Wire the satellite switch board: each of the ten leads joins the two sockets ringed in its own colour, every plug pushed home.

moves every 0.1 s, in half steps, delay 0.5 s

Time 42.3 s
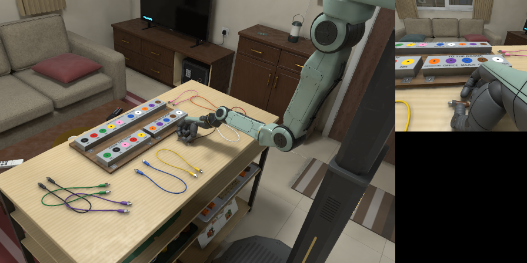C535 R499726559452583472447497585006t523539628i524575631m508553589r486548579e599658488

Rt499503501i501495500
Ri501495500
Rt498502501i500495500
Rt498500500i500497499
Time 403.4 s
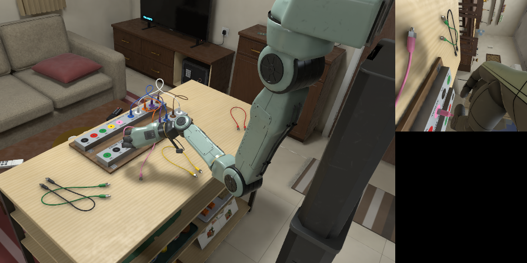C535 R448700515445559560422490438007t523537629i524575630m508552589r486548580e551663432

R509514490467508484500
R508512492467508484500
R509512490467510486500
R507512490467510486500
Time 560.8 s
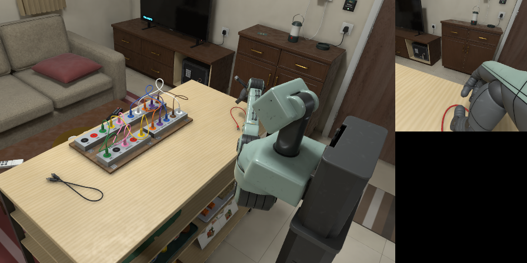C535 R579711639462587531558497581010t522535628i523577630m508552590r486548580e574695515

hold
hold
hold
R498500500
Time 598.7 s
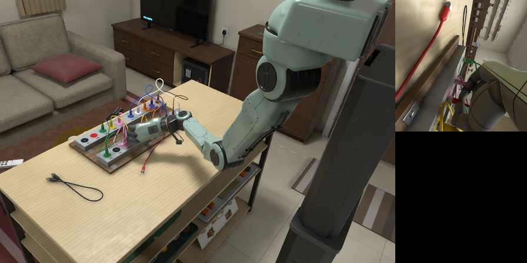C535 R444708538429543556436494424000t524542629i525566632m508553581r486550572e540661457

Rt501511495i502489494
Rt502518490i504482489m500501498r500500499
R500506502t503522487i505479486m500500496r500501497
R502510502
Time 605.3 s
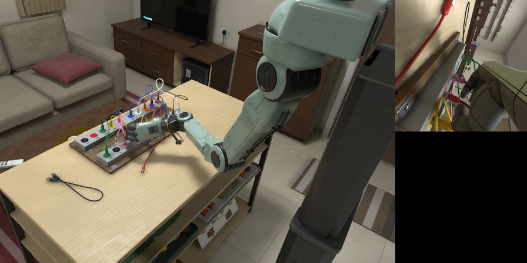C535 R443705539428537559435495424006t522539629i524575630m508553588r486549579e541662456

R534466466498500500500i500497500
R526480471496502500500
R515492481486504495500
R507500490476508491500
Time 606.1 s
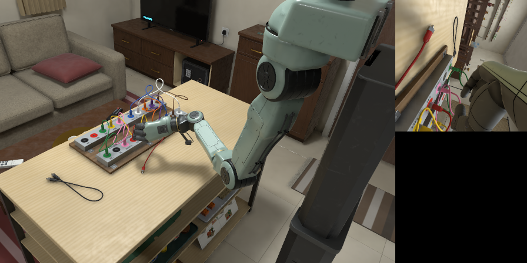C535 R455697528429540559434494425007t522538629i523576631m508553590r486549579e549667442

R502508492467512486500
R503512490467512486500
R503512490467512488500
R503512490467512488500
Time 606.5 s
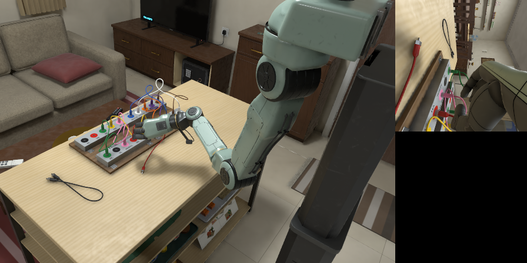C535 R456698526438558553427484433007t522538629i523575631m508553590r486549579e549667442

R503514490467512486500
R503514490469512486500
R502512492469512486500
R503512490467510486500
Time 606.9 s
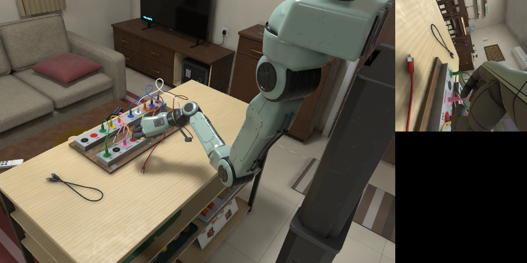C535 R457701524450576541420477445007t522538629i523575631m508553590r486549579e547666444

R503512490467512486500
R504514492469512486500
R505514490469512486500
R503512490467512486500
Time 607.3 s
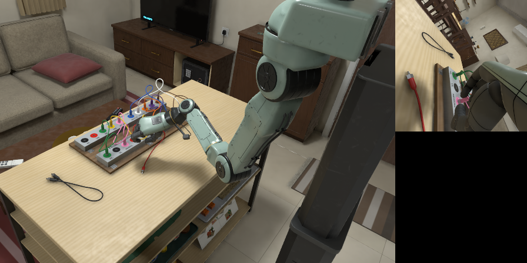C535 R458705521461589525413473459007t522538629i523575631m508553590r486549579e545665447

R503514490467512486500
R503514490469512488500
R505514490469512488500
R505514490467512486500
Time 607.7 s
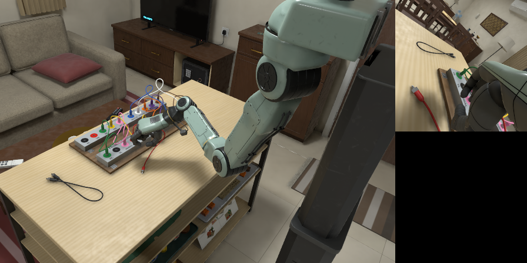C535 R459708518472596504407474474007t522538629i523575631m508553590r486549579e542663452

R503512490467512486500
R505514490469512486500
R505514490469512486500
R505514490469510488500
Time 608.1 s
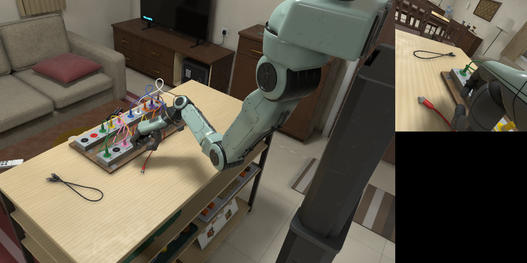C535 R460711515481597482403479489007t522538629i523575631m508553590r486549579e540661457

R502510492476508491500
R502508496484508493500
R502504496490504495500
hold
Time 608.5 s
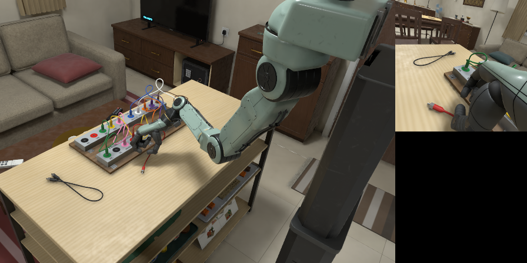C535 R462714512489591459401489502007t522538629i523575631m508553590r486549579e537658462

hold
hold
R499514484
R498526466500498500500
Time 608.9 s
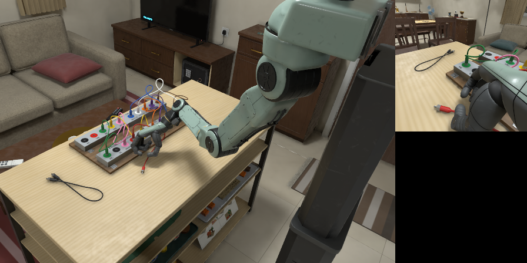C535 R462716509492583445401497510007t522538629i523575631m508553590r486549579e536655467

R498534456
R496534460502498500500
R498530470
R499524484
R500522494
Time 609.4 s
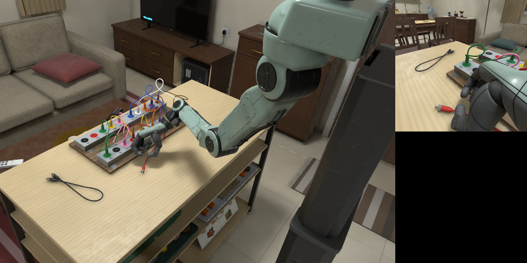C535 R462717508492583445401497510007t522538629i523575631m508553590r486549579e536656466

R502520498
R502514500
R500512498500500498500i501498500
Rt499502501i501495500
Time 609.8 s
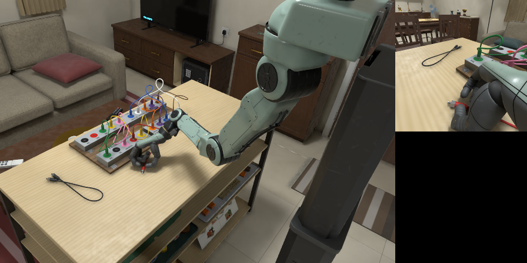C535 R462724500493583445400497508007t522538629i523575631m508553590r486549579e537659460

Ri501495500
Rt498503501i500495500
Ri500495500
Rt498503501i500495500
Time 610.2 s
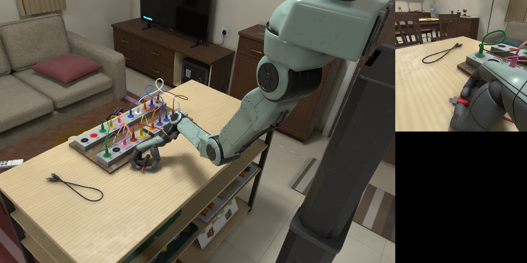C535 R462727499493583445400496508007t524538628i524575631m508553590r486549579e537658461

Ri500499500
Rt498502499i500497498m500500499
Rt499506497i502493496m500500496r501500497
Rt499510495i502489494
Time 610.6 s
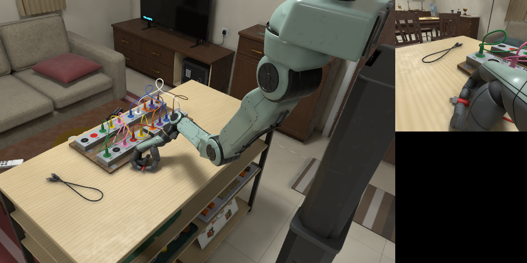C535 R462727499493584446400497508003t524539628i525570631m508553590r486549579e536659460

Rt499511495i502489494m500500496r501500496
R502504496m500500496r500500496
R504496496i502490495m500500496
R502486498m500500496r500500497
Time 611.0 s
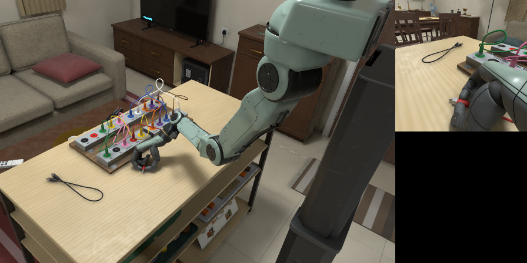C535 R462727499493584446400497508001t524540628i524568631m508553590r486549579e536658461

R500476500t500509497i502491496m500500496r500501497
R500470500t500505498i501494497m500500496r500501497
R500472500t500504498i501495497m500500497r500501497
R500484500m500500497r500501497
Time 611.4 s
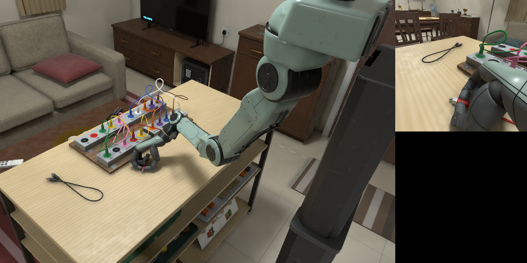C535 R462727499493584446400497508000t524541628i525566630m508553585r487549575e537659460

R500496500t500505498i501496498m500501497r500501497
Rr500501498
hold
hold
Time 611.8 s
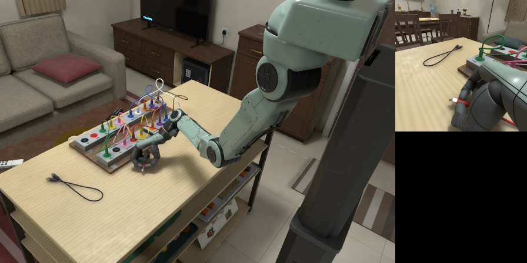C535 R462723499493583445400497508000t523541629i525566631m508553579r486550571e537660459

R500498500e500506500
Re500510500
hold
Re502514498
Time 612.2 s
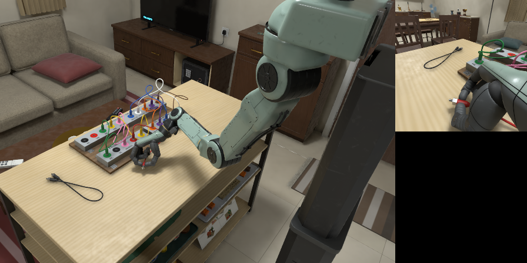C535 R462721499493583445400497508000t523540629i525566631m508554576r486551568e538660459

Re502522498
Re502528496
R500498500e502530498
R500498500e502534498
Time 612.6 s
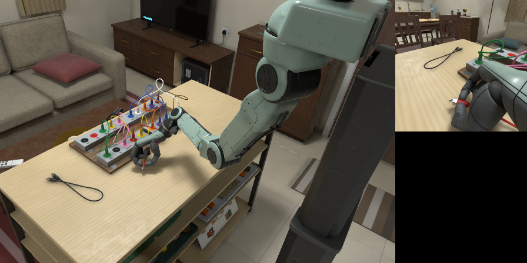C535 R462720499493583445400497508000t523540629i525566631m508554575r486551568e538661458

Re500538498
Re500540500
Re500540500
Re500540502
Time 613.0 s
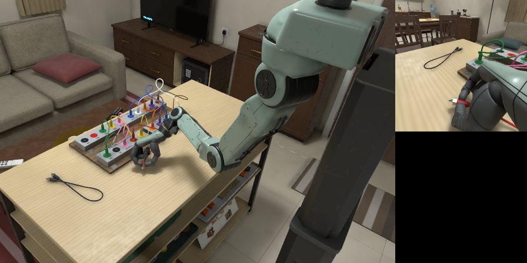C535 R462720499493583445400497508000t523540629i525566631m508554575r486551568e538665458

Re498540502
Re498540504
Re498538504
Re498536506
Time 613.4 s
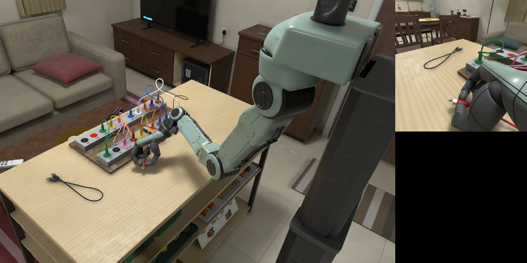C535 R462720499493583445400497508000t523540629i525566631m508554575r486551568e538673457

Re498536506
Re498536506
Re498534506
R500502500e498528506
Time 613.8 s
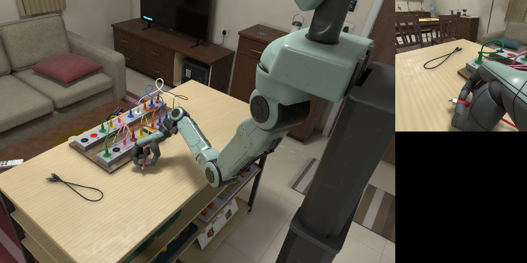C535 R462720499493583445400497508000t523540629i525566631m508554575r486551568e538682457

Re498520506
Re498516504
hold
hold
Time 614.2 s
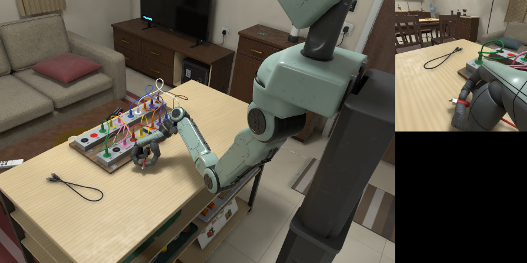C535 R462720499493583445400497508000t523540629i525566631m508554575r486551568e538690458

hold
hold
R494478498504500500500
R486452497512502501500
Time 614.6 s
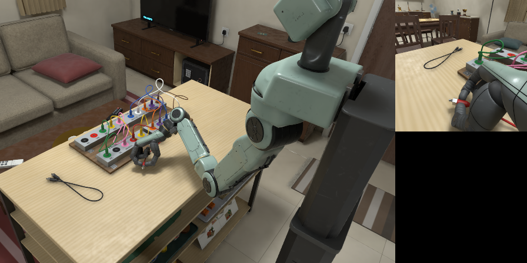C535 R462720499493583445400497508000t523540629i525566631m508554575r486551568e537696459

R480426495520504499500t501506497
R476408491524506499500t501507496i500495497
R474400493526506501500t502509496i501494497
R474402493526506503500i501492496
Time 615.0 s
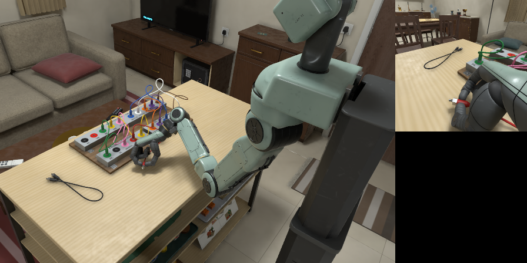C535 R462720499493583445400497508000t523540629i525566631m508554575r486551568e537696459

R470402494526508503500t501510495
R468404496526508501500t501511495i502490495
R460406500528508502500
R454410505528508502500t501512495i502489495
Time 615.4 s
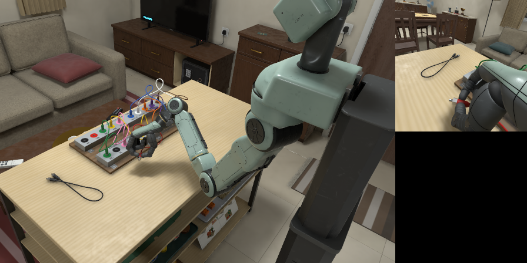C535 R458705498492590457401496511000t523541628i525566631m508554575r486551568e534695459

R447416513526508501500i502489494
R441420519526508501500t501510496i502491495
R437426524526510499500t501509496
R432432528524510499500t501510495
